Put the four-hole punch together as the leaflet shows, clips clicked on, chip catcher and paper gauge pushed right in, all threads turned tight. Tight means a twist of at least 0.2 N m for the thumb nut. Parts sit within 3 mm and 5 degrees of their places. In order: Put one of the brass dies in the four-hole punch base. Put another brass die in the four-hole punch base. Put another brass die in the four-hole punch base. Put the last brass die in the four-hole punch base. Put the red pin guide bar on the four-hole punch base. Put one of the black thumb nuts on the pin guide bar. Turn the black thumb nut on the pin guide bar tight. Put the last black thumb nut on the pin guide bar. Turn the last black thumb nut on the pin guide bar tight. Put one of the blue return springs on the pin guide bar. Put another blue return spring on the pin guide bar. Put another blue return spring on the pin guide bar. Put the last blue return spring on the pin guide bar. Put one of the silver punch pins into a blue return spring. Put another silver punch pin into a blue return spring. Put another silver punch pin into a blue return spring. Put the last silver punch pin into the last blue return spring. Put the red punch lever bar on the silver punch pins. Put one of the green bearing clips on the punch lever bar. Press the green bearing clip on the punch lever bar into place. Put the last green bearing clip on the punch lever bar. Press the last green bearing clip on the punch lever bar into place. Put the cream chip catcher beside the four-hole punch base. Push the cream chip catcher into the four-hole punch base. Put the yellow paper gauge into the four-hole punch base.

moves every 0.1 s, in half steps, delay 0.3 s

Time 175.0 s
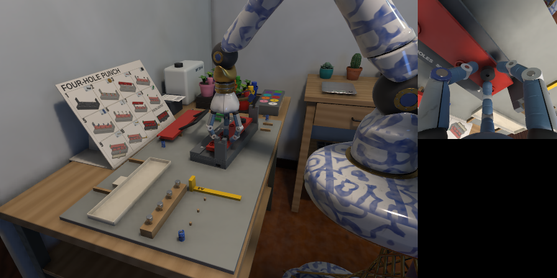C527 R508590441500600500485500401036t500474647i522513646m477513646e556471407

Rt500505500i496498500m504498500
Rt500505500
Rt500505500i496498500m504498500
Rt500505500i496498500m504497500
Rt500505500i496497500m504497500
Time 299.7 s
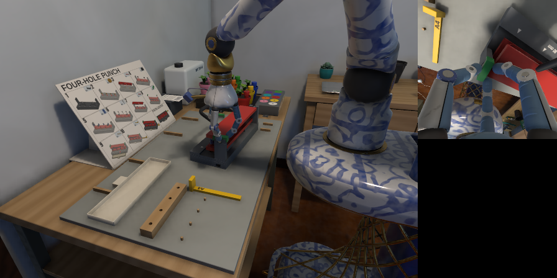C527 R504579423501600500546500589021t500481647i515509647m484510647e559471384

R500500500t500506499i498499499m502498498
R500496500t500505499
R500492500
R500490500i499498499
R500488500
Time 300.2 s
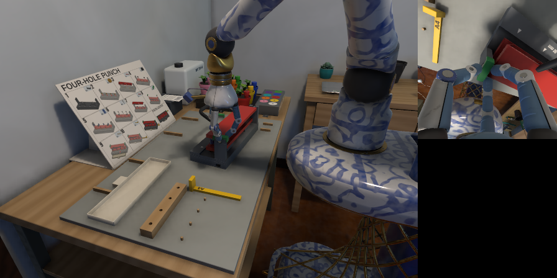C527 R504579423501600500546500589018t500482647i513508646m486510646e559471384

R502488501
R502490501
R500490500
R500492500
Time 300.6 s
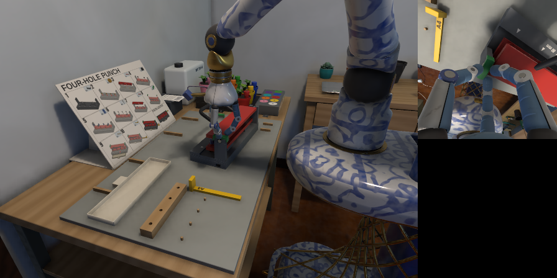C527 R504577423500600500546500589013t500484646i511507645m487508646e560470384

Rt500499501i502501501m498501501
R500500500t500501500i499500500m501500500
Rt500501500i499500500
Rm502499500
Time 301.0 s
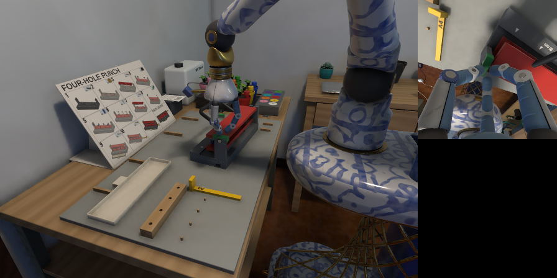C527 R504575423500600500546500589012t500486646i511506645m487507645e561469385

R500486504500502500500t500499500i501500500m500499500
R499460513500504500500t500496501i504502501m496502501
R502446538500510500500t500492501i508505502m493504501
R502446570500518500500t500491500i508505501m492504501
R501456595500524500500t500494500
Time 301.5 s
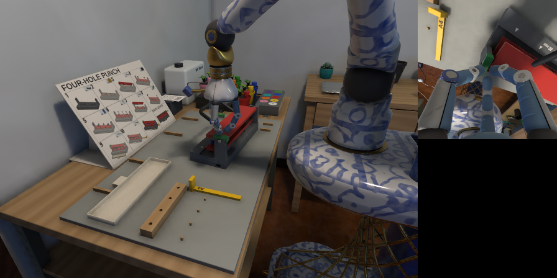C527 R504574423500600500546500589011t500486646i511506645m488507646e561469385

R501468604500528500500m497502500
R501480608500530500500e451516530
R500488610502530501500
R500496610503528499500
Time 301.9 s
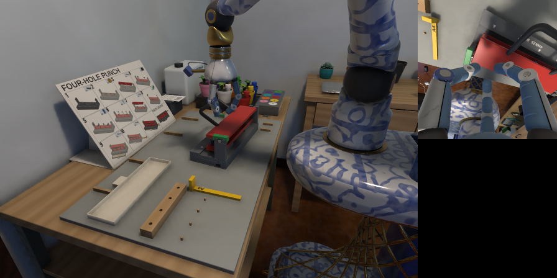C527 R504564436500600500556500583028t500477647i519511647m481511647e562467390

R502502609502528501500
R501508611502530501500
R501514611500530500500
R502522609500530500500
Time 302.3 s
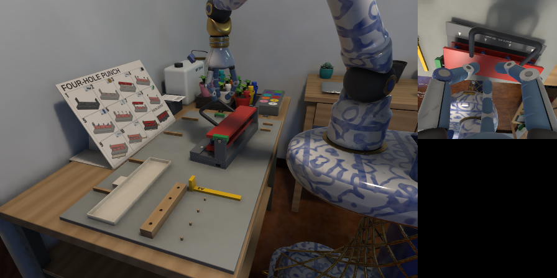C527 R505561459500600500573500568031t500477647i520512647m480512647e551471398

R502528609502528501500
R501536604502528501500e452552572
R501544599502526501500e457558572
R500554597502526501500
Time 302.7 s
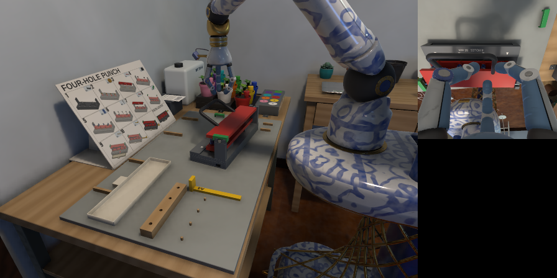C527 R505564483501600499586500551031t500477647i520512647m480512647e539479413

R501562592503524502500
R500570585503522502500
R501578576502520501500
R500576564502518501500
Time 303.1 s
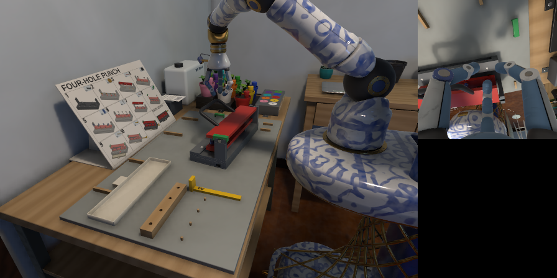C527 R506573504501600499594500533031t500477647i520512647m480512647e530491429

R499564546503512502500
R500542525503506502500
R499520511
hold
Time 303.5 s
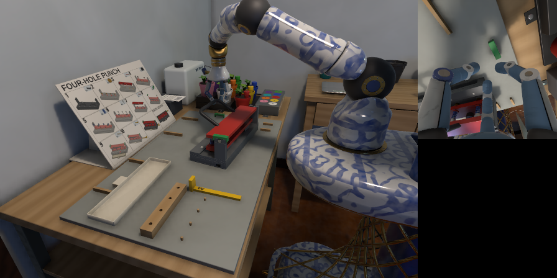C527 R507588521501600499598499519031t500477647i520512647m480512647e527504445

R498500499500500500500
hold
hold
R501514498
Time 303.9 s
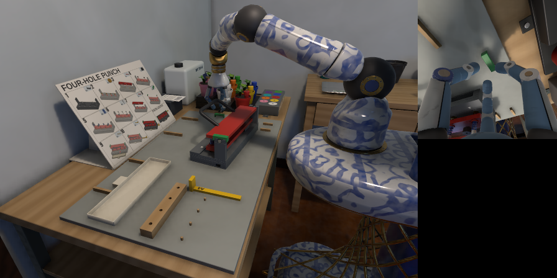C527 R507594524500600500599500516031t500477647i520512647m480512647e527508448

R502530497500502500500
R501536498
R500530500
R500522500
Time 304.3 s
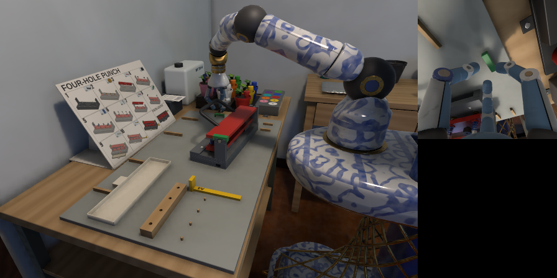C527 R507595524500600500599500516031t500477647i520512647m480512647e527509449

R500518500
hold
R500502500
hold
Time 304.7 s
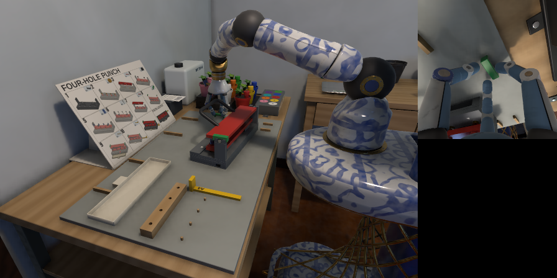C527 R507602524500600500599500515031t500477647i520512647m480512647e526512449

hold
Rt500505500i496497500m504497500
hold
Rt500505500i496497500m504497500
Rt500505500i495498500m505498500
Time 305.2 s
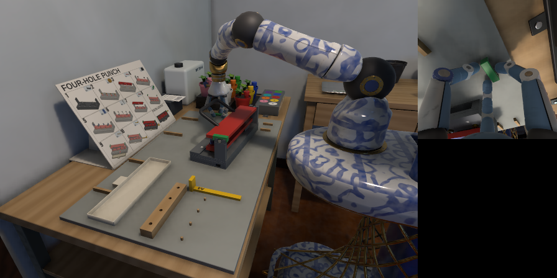C527 R507603524500600500599500515031t500477647i520512647m480512647e526512450

Rt500505500i499500500m505498500
Rt500500499m505498500
Rt500499499m506497499
Rm506497499
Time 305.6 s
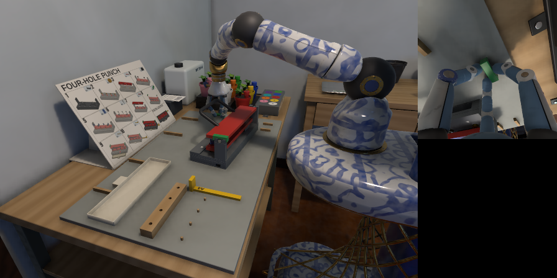C527 R507603524500600500599500515020t500483647i516509647m484509647e526512450

Rm506497499
Rt500502499i495498498m504498498
Rt500504498i492496496m506497496
hold
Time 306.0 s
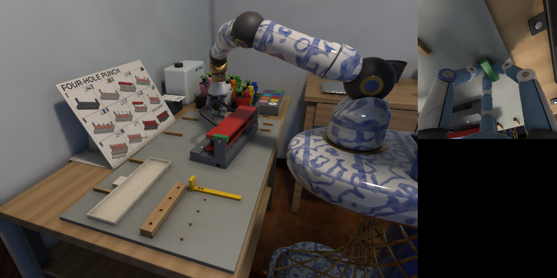C527 R507603524500600500599500515018t500482646i518510647m488506647e526512450

R501488498t500503499
R504470498e500488488
R511450488501502498500m505500498
R526438471498502496500
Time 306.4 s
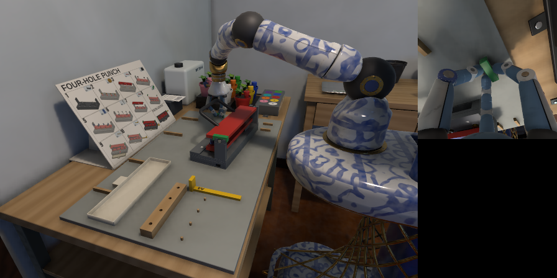C527 R507603524500600500599500515015t500484645i517509646m489504646e526512450

R537432454497504494500
R546434448497504494500
R551438442495506493500
R556442437494506490500
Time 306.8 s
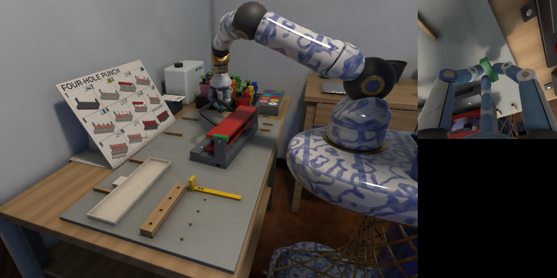C527 R510592520501600499599499514014t500485645i517509646m489504646e526506445

R557448436494506490500e515456442
R558452434494506490500
R559462432495506488500
R560474431495506488500
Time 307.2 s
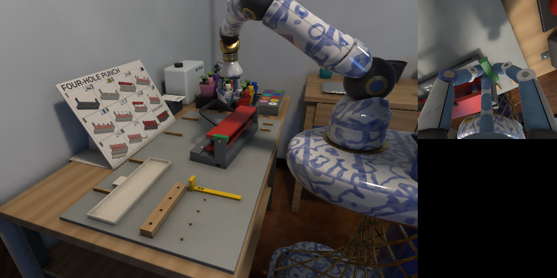C527 R521579507506600497599494510014t500485645i517509646m489504646e529494434

R554490437494506490500
R544506451495504493500
R529512468497502494500
hold
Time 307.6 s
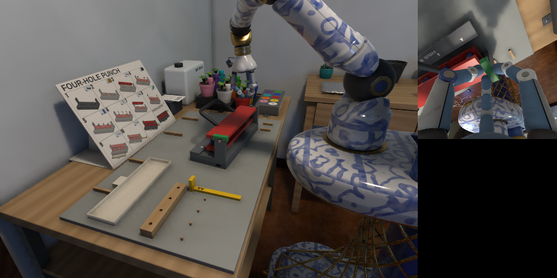C527 R533572493512599494599488506014t500485645i517509646m489504646e534485421

R504502498
hold
hold
R497508505m505501498
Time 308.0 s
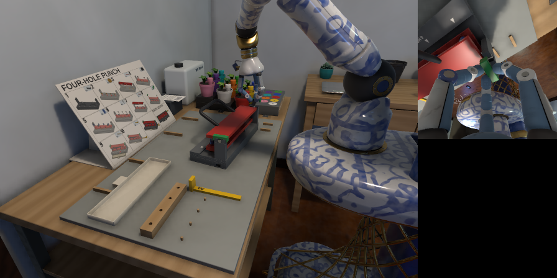C527 R539574487515598492599485505014t500485645i517509646m489504646e535483417

R495514513502500501500
R496514511
R498510503m505499498
R500510500
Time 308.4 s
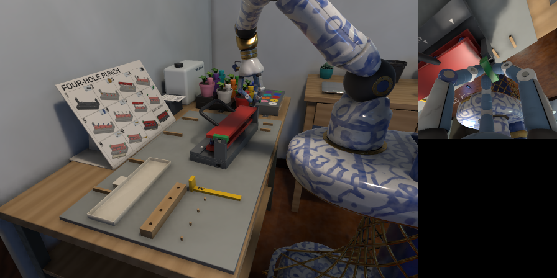C527 R538575488516598492599485505014t500485645i517509646m489504646e535483417

R500508500
R503506499
R504504498
R504502498501500503500
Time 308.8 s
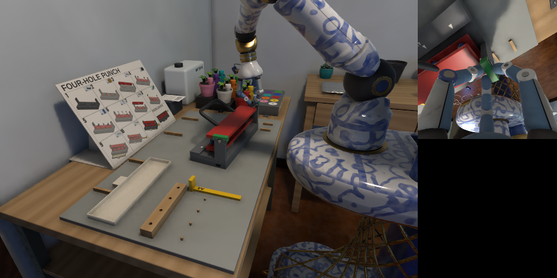C527 R538578489515599492599485505014t500485645i517509646m489504646e533485419

R504500498502500504500
R506500497504500509500m505500498
R506502497507500516500
R506504497510500519500
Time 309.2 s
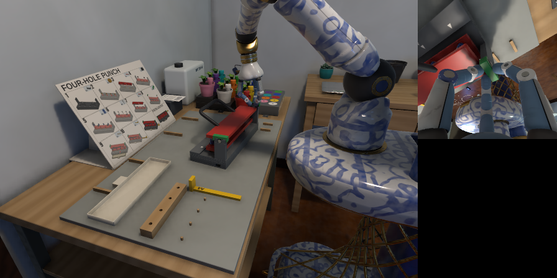C527 R538579489514599493599486505014t500485645i517508646m489504646e534484419

R506504497511500518500
R504504498507500513500
R503504499504500509500e508492498
R500502500
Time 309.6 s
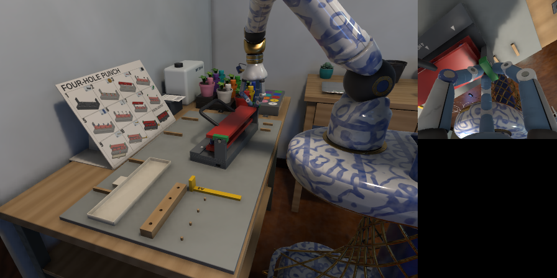C527 R539579488503600499600497504014t500485645i517508646m490503645e538480417

R500500500
hold
Ri493498498
Ri495498498m503500499
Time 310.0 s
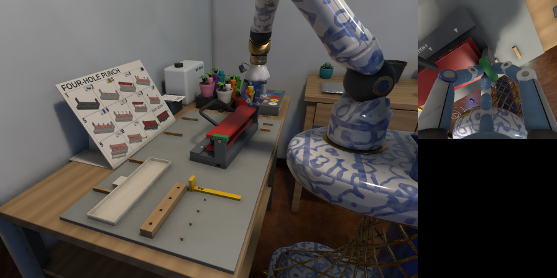C527 R539580488498600502600502504014t500485645i517508646m490503645e541477416

Rt500501500i498499500m501500500
Rt500499500i501500500m499500500
Rt500498500i501501500m499501500
Rt500498500i501501500m498502500
Rt500497500i502502500m498502500
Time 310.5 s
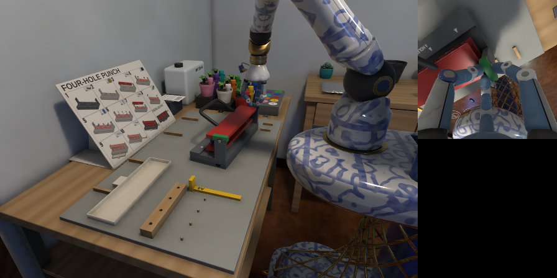C527 R539580488498600501600502504014t500484646i518508647m489502645e541477416

Rt500497500m497503500
Rt500497500
Rt500499500i500500499
R500496500i499499499
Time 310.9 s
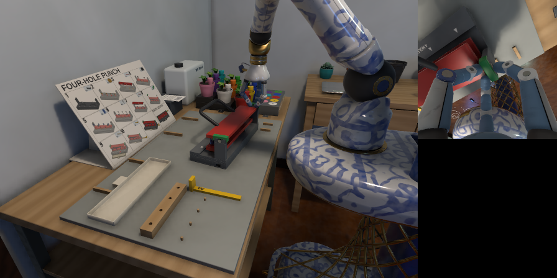C527 R539580488498600501600502504019t500482646i520509647m488503645e541477416

R500492500i499499500
R501486503i499500500m496503501
R502484505t500499500i499501500m496504501
R503486511499500497500t500499501i499501500m496504501
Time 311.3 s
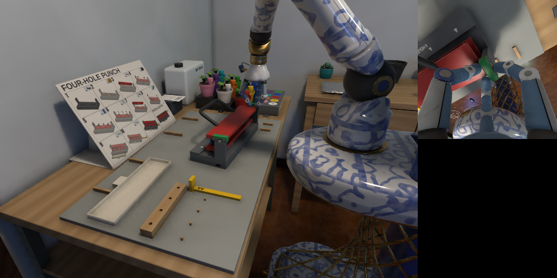C527 R539579488498600501600502504022t500480646i520509646m486505645e541477416

R506490515498500496500m498503501
R506496515498500496500t500499501
R505500512i500501500
R502500505
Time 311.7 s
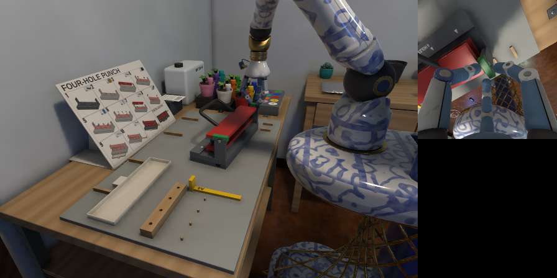C527 R540576490499600501600501504025t500479646i519510646m482509646e542476416

hold
hold
Rt500503500i498499500m503499500
Rt500504498i496498498m505498498
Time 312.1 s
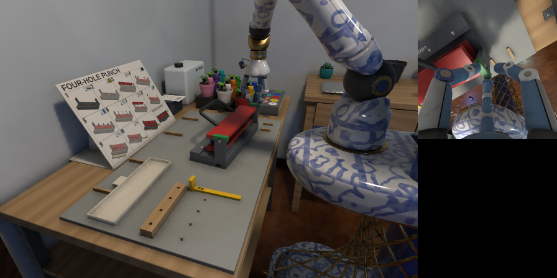C527 R541576492500600500600500504027t500479647i519511646m482510647e540477419

Rt500515493i482490491m519490490
Rt500501500i499500500m501499500
Rt500508497i490494495m511494495
Rt500493504i507504505m492505505
hold
Rt500494503
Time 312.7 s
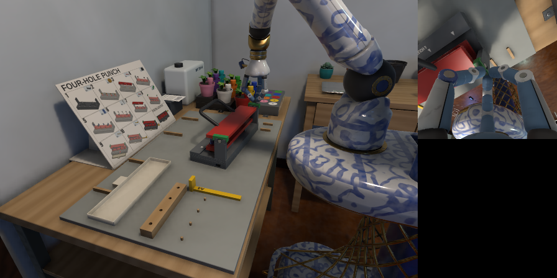C527 R541576492500600500600500504004t500489643i508505642m493504642e541477419

R500502500
R500506500
R500510500m499500500
R500514500
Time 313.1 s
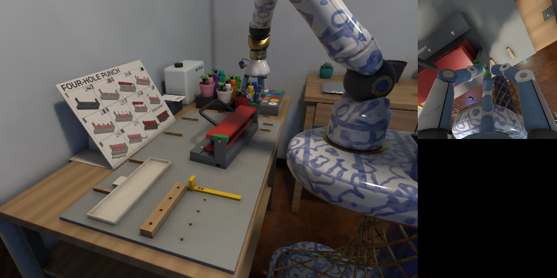C527 R541576492500600500600500504017t500483646i514508646m486508646e541477419

R500522500
R502526501m499500501
R502532501t500499501
R502534501i499499499m499499501
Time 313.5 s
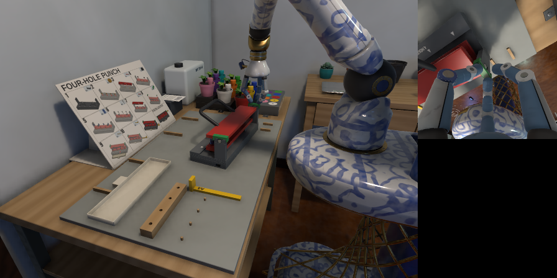C527 R540577492500600500600500504019t500483646i515509647m485509646e540478419

R500538500t500504499i492495496m506495498
Rt500511495i484491490m514491493
Rt500518491i477487484m523485486
Rt500521489i476486480m524484482
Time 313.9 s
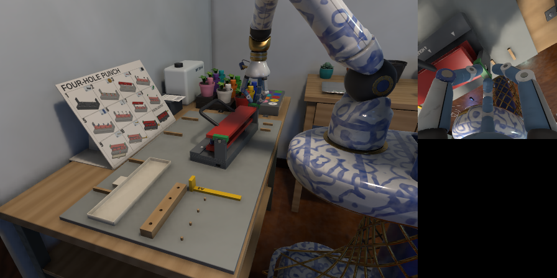C527 R540577492498600500600502504019t500483645i515509647m485510645e540477420

Ri480490484m520489485
Rt500514494i481491486m518491487
R511528501t500513495i482492487m517492488
R511530501i483492488
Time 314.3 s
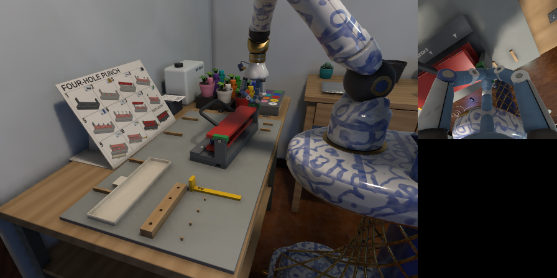C527 R539579492498600500600502504000t500491639i505500639m494502639e540478420

Rt500511497i484494490m515493491
Rt500509498i487495493m512495493
Rt500507500i491497496m509497496
Rt500504501i493499498m506498498
R511528501i495500499m505499499
R511518501t500500502i500502501m500502501
R509506500t500493505i508507504m492507505
R509496500t500488506i514510505m486510506
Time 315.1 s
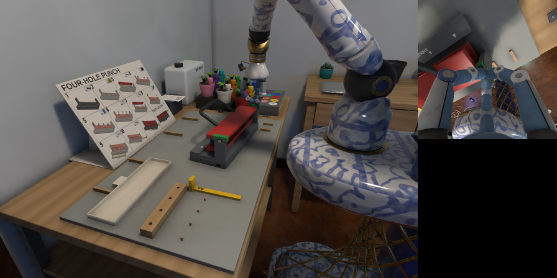C527 R539579492498600500600502504000t500490640i505500640m494501640e540478420

R504488500t500487506
R497488494t500487505m488508505
R492492486t500494502m494504502
R493500484t500499500m498501500
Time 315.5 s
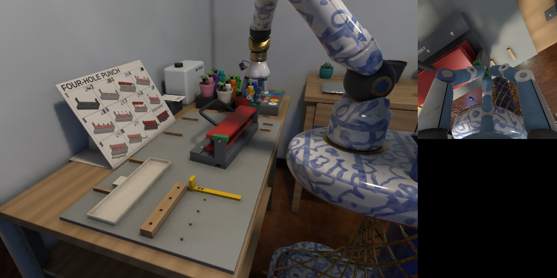C527 R541577492499600500600501504016t500483644i514508645m487507644e541478419

R493508487t500502499
R497514494m501499500
R499516497
R500514500
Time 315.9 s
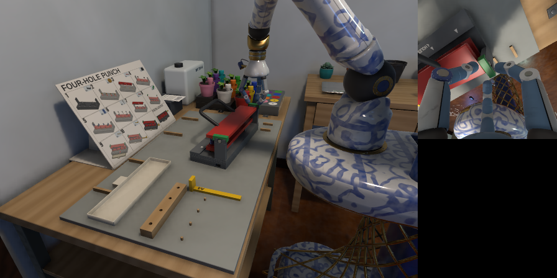C527 R539576489500600500600500504032t500475647i520511646m479512647e541477417

R500510500
R500506500
hold
hold
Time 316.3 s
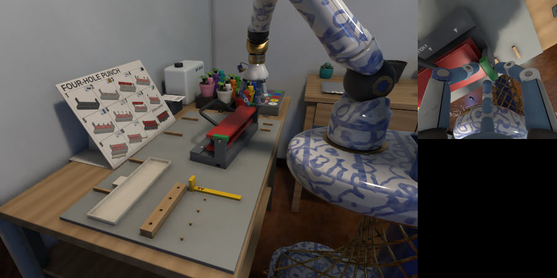C527 R539579489500600500600500504031t500476646i520511646m479512647e540478417

Rt500504501i496498501m505497500
Rt500509501
Rt500504500i496498500m505497499
R502504501t500506500i494497500m505497500
Rt500502499i496498498m504498498
hold
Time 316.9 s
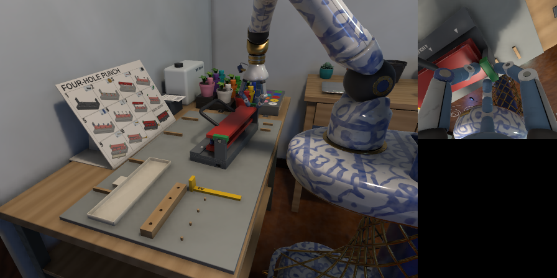C527 R539579489499600500600501504024t500480647i518510647m483510647e540478417

R500502500
R500500500
R500496500
R500492500
R500488500
R502488501
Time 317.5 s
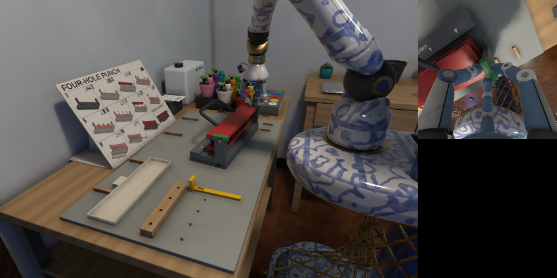C527 R539579489500600500600500504020t500483647i516509647m485509646e540478417

R502490501i497498499
R500490500
R500492500
Rt500502500i499499501m501499501
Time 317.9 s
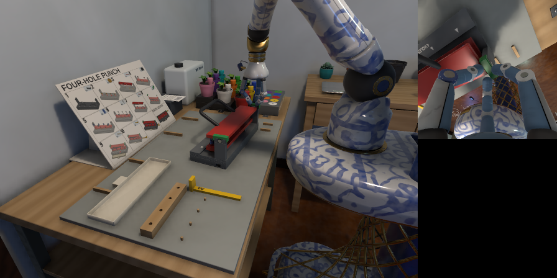C527 R539577489500600500600500504015t500484646i514508646m487508645e541477416

Rt500501500i499500500m500499500
Rt500501500m501500500
Rt500499500m499501500
R496486495501496498500t500501500i498499500m501500500
R491464488501490498500t500504500i498498501m502499501
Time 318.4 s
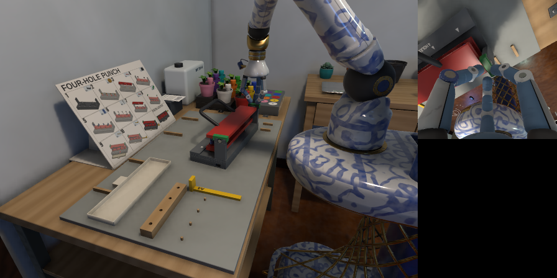C527 R539576489500600500600500504013t500485646i512507646m487507646e541476416

R479452468505474496500e524482449
R464454443510452494500t500504501i497498501m503498501e534478423
R451466424512438491500t500499500i499500500m501499500e540482413
R446476417512432486500t500502499i497498498m503498498e542488418
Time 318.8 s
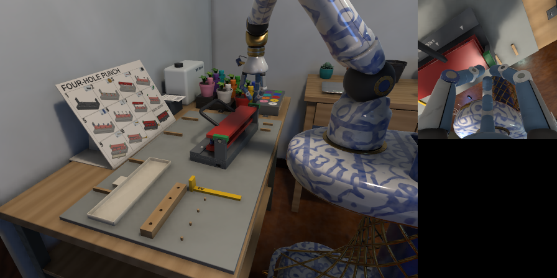C527 R537571487501600501600499510010t500487646i511506646m488507646e543475414

R445484418512432484500t500501500i499500500m502499500e537496427
R445488418510430483500t500503500i497498499m502499499e531500433
R446492417508432482500
R447496419507434479500m502499499
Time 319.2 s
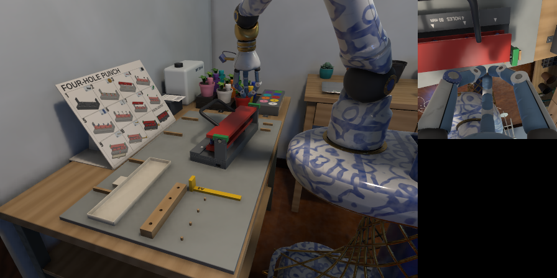C527 R527564472506599512585489551004t500489646i508505646m491505646e551471397

R447502419507434476500t500499500i501501501m500500501
R445506418505434475500
R445510418503434474500
R446514421502436471500
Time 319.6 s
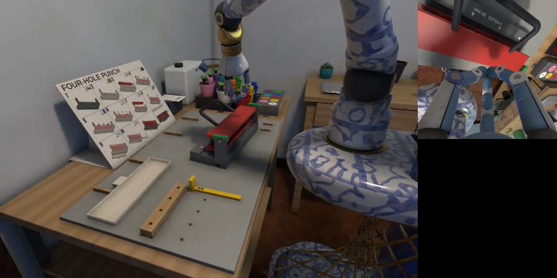C527 R516563455512597523548474584001t500491646i507504646m492505646e556472383

R444524420502436471500
R443532417502436469500
R448544422502442469500
R453560430499446469500
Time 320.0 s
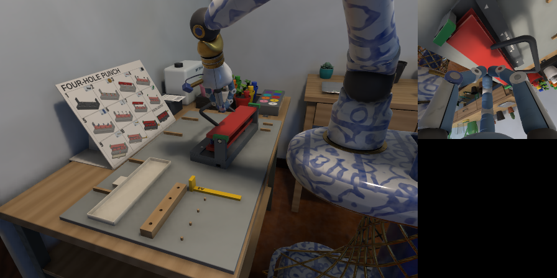C527 R504565438518593533497466594003t500490646i508505647m492505647e556476375

R463578444498458476500
R475590463497472485500e461560476
R486588480499484493500
R495574493499494497500
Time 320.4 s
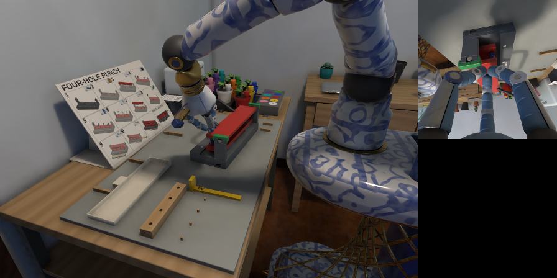C527 R493576422523588543453472583003t500490646i508505647m492505647e549486369

R500550500
R501522503
R500504500
hold
